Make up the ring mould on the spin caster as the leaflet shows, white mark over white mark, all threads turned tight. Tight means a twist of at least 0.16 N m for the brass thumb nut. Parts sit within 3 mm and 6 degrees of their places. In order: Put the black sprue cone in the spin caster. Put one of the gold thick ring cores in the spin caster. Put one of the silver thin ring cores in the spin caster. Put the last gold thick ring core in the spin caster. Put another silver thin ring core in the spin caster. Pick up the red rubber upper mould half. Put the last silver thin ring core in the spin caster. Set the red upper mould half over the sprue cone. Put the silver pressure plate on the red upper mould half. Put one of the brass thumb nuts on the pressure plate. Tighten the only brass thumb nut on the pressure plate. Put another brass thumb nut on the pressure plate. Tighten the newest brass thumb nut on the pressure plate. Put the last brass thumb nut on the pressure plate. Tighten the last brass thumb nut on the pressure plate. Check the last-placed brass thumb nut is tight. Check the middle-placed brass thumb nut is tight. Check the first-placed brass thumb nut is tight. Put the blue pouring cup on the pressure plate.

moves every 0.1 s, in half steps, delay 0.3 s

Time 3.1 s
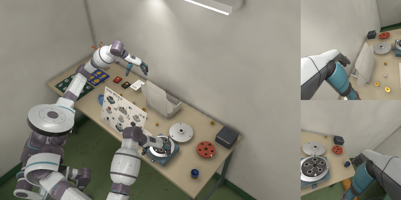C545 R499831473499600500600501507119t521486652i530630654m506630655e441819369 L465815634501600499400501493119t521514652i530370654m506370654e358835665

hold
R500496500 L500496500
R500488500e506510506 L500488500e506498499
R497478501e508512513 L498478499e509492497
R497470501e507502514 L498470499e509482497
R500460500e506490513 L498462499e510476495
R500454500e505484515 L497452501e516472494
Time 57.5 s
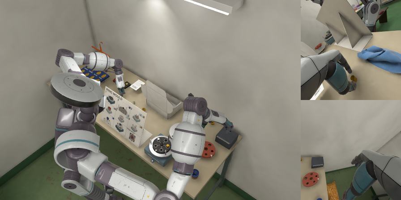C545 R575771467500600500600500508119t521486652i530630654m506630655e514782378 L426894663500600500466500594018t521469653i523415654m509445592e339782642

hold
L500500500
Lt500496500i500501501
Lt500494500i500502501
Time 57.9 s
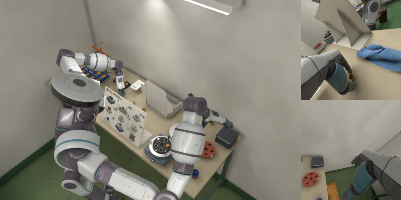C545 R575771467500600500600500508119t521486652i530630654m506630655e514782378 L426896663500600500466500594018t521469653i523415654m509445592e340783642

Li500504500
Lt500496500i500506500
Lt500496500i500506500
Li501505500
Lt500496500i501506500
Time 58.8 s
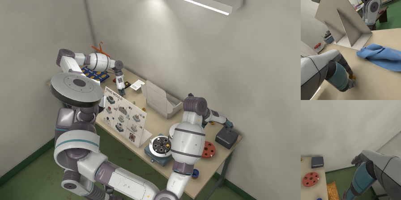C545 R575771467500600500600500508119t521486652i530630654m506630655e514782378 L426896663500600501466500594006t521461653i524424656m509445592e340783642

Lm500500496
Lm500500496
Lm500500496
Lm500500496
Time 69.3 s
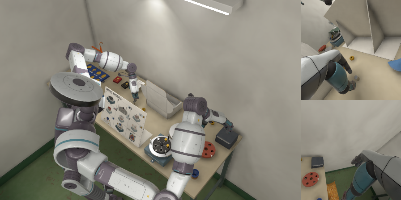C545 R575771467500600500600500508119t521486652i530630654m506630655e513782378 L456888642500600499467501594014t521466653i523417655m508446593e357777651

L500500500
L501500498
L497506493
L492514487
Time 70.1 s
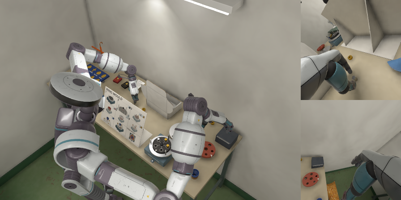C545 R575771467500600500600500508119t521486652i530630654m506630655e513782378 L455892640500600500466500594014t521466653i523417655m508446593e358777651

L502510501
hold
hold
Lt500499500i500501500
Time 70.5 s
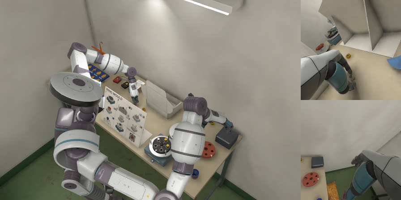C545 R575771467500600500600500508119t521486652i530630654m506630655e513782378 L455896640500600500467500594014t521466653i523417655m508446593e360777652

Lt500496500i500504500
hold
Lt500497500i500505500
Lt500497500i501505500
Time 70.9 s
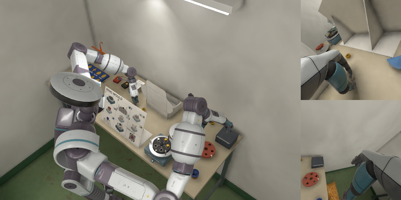C545 R575771467500600500600500508119t521486652i530630654m506630655e513782378 L455896640500600500467500594011t522464653i523419655m508446593e360777652

Lt500497500i501505500
Lt500497500i501505500
Lt499497500i500505500
Lt500501500i500501500
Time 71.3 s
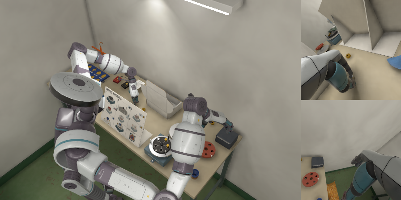C545 R575771467500600500600500508119t521486652i530630654m506630655e513782378 L455896640500600500467500594004t522460653i524425655m508446593e360777652

Lt500496499i500504498m500500499
Lt501492498i501508497m500500496
Lt502489497i502510497
Lm500500496
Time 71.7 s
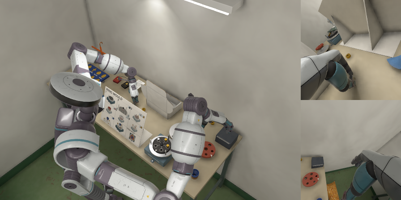C545 R575771467500600500600500508119t521486652i530630654m506630655e513782378 L455896640500600500467500594004t521460653i524427655m508446593e360777652

Lt501489497i501510497m500500496
Li501510497m500500496
Lm500500496
Lm500500496
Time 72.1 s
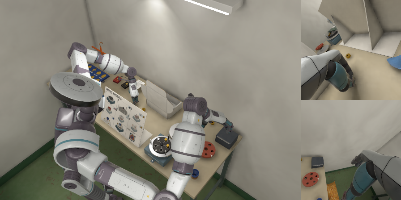C545 R575771467500600500600500508119t521486652i530630654m506630655e513782378 L455896640500600500467500594002t521459653i524428655m508446587e360777652

hold
Lm500500496
hold
hold
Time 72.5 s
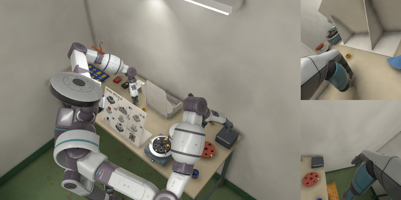C545 R575771467500600500600500508119t521486652i530630654m506630655e513782378 L455896640500600500467500594002t521459653i524428655m509446582e360777652

L501480498t502489497m500499498
L501458496e475500491
L498438482502502501500e459496485
L498426463e456494483
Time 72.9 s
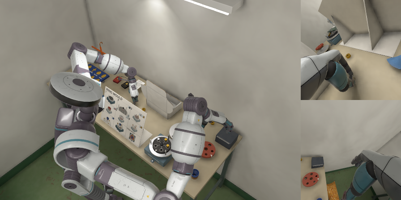C545 R575771467500600500600500508119t521486652i530630654m506630655e513782378 L455894639500600500467500594002t521459653i524428655m509445579e360777652

L500428438500504500500
L499442418500506500500
L502456406500508500500
L504468398498510499500e498496499
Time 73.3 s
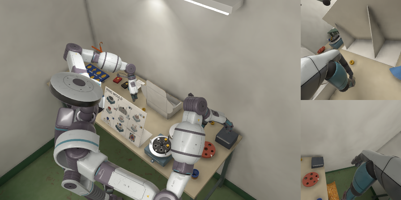C545 R575771467500600500600500508119t521486652i530630654m506630655e513782378 L455880632500600501468499595002t521459653i524428655m509444578e351776649

L512474398497510501500e513504506
L522476400498512499500
L538478405498516499500
L552480410498518499500
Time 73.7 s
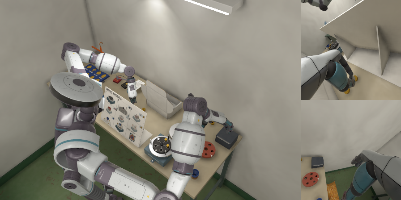C545 R575772467500600500600500508119t521486652i530630654m506630655e513782378 L455872610500600501475499597002t521459653i524428655m509444578e350774648

L567480419498520499500
L577482429498522499500
L585482436498522499500
L587484440498524499500
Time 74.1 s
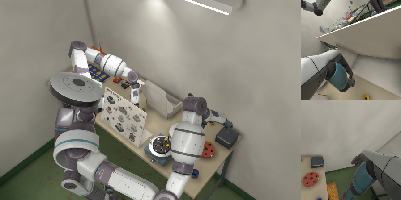C545 R575771467500600500600500508119t521486652i530630654m506630655e513782378 L466867591501600501488499599002t521459653i524428655m509444578e368774655

L588484442498524499500
L587486440499524497500
L581486431499526497500e640494491
L570488422500528500500e640488484
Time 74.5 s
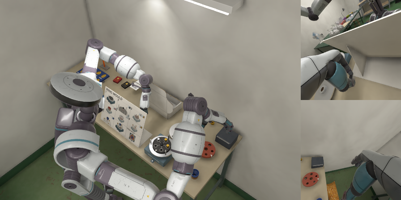C545 R575771467500600500600500508119t521486652i530630654m506630655e513782378 L484864577502600500505499600002t521459653i524428655m509444578e398775659

L557490413500528500500
L541494405500528500500
L522494397500528500500
L505496393500526500500e608496458
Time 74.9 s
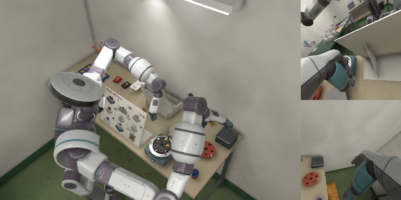C545 R575771467500600500600500508119t521486652i530630654m506630655e513782378 L500861561502600500526499597002t521459653i524428655m509444578e429773655

L492500395500524500500e602496454
L487504396500524500500e597500451
L483514401499522502500e593508446
L486522412499518502500e584512445
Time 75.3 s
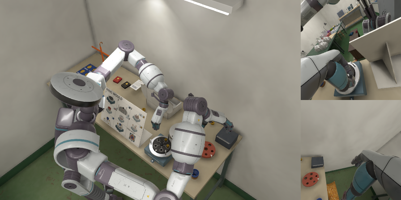C545 R575771467500600500600500508119t521486652i530630654m506630655e513782378 L501861535501600501546499589002t521459653i524428655m509444578e453773646

L489534436499514502500
L493542460500510500500
L495540482t503490497
L498530496
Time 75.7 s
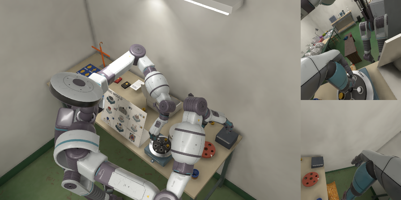C545 R575772467500600500600500508119t521486652i530630654m506630655e513782378 L498866519500600501557499582002t521459653i524428655m509444578e471776634

L500516500
hold
hold
hold
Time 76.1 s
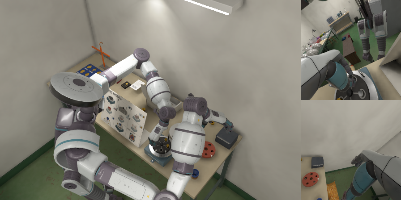C545 R575771467500600500600500508119t521486652i530630654m506630655e513782378 L498872517500600501558499581002t522459653i524428655m509444578e474780632

hold
L502498504497500501500
L502500504
L502504501
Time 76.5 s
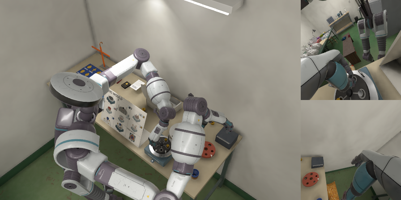C545 R575771467500600500600500508119t521486652i530630654m506630655e513782378 L498872517500600501558499581002t522459653i524428655m509444578e474780632

L501506498
L500508500
L500510500e504498498
hold
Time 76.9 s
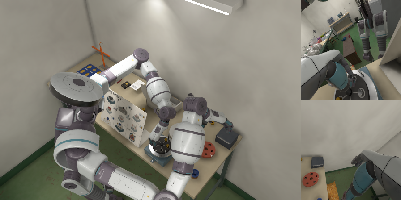C545 R575771467500600500600500508119t521486652i530630654m506630655e513782378 L498873517500600500558500581002t522459653i524428655m509444578e474780632

hold
hold
Lt501492498i501509497
Lt501497499i501503499
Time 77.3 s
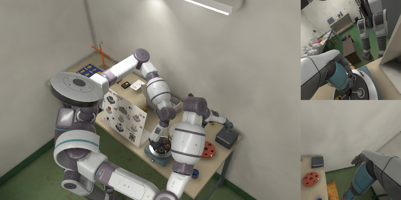C545 R575771467500600500600500508119t521486652i530630654m506630655e513782378 L498874517500600500558500581002t522458652i524428655m509444578e474780632

Lt500501500i500499500
hold
Lt500501500
Li500499500
Lt500503500i499498500
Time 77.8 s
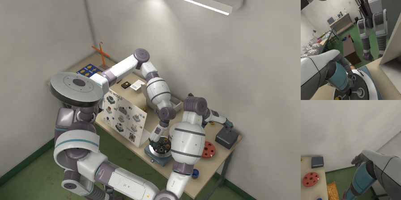C545 R575771467500600500600500508119t521486652i530630654m506630655e513782378 L498874517500600500558500581004t522460653i524426655m509444578e474780632

Lt500504500i499496500
Li499496500m500500502
Li499496500m500501506
Li500498500m500503507
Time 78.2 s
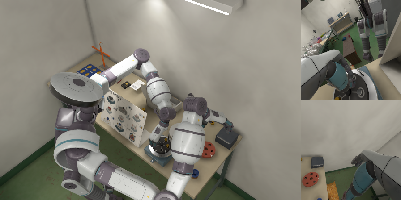C545 R575771467500600500600500508119t521486652i530630654m506630655e513782378 L498874517500600500558500581007t522462653i524424655m509444578e474780632

Lm500501508
L500498500m500500505
L500484500t500500501m500500503
L500466500m500500503
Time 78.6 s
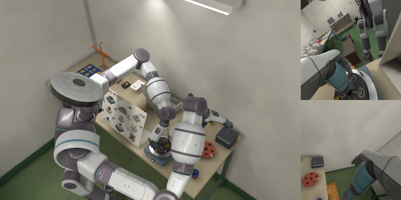C545 R575771467500600500600500508119t521486652i530630654m506630655e513782378 L498874517500600500558500581010t521464653i523420655m509447586e474780632

L500454500
L498450499m500500503e495474504
L500456500m500499502
L500466500m500499502
